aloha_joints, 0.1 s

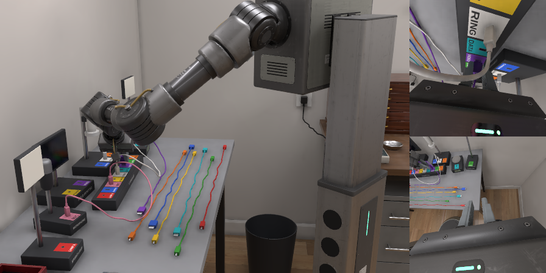R joints 62 60 -43 119 -70 -4 -89, 538 -270 348, 46 54 -71, 77 -64 0, 20. L joints 26 46 -25 81 -64 -14 40, 554 367 65, 38 -43 -82, 75 66 0, 20. Torso joints 865. Base. Camera -720 1202 625, 68 -66 -31, -70 -71 -2
[0.461, 0.811, -0.442, 1.420, -1.115, -0.250, 0.700, 0.18, 1.074, 1.050, -0.756, 2.085, -1.225, -0.071, -1.547, 0.18, 0.865, 0.000, 0.000, 0.000]

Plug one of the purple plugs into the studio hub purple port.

[0.463, 0.799, -0.452, 1.388, -1.102, -0.248, 0.674, 0.00, 1.077, 1.044, -0.758, 2.077, -1.228, -0.072, -1.550, 0.18, 0.864, 0.000, 0.000, 0.000]
